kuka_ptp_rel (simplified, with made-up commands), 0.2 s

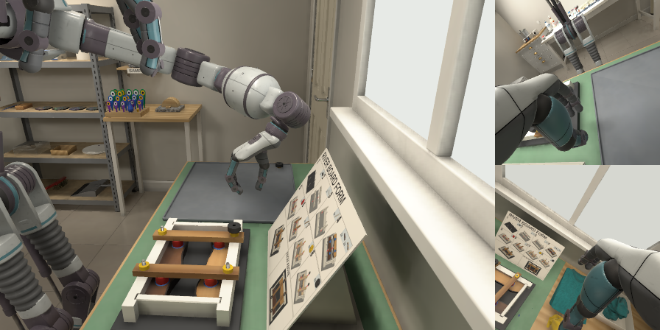R joints 74 94 -43 125 -96 75 -146, 497 -462 532, 0 0 -100, 100 0 0, 119, tips 21 -14 152, 30 130 154, 6 130 155. L joints 79 23 -85 67 107 -98 -118, 652 67 131, -1 -1 -100, 95 30 -1, 40, tips 22 -28 153, 34 -88 155, 9 -88 154. Torso joints 559. Base. Camera 699 -873 561, -5 93 -36, 100 5 -1

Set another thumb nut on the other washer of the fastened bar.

R: PTP_REL {A1 -0.11, A2 0.11, A3 -0.14, A4 -0.03, A5 0.02, A6 -0.18, A7 -0.07}
L: PTP_REL {A1 -0.81, A2 4.24, A3 1.08, A4 0.14, A5 0.59, A6 1.29, A7 1.10}
L: GRIP(39.8)
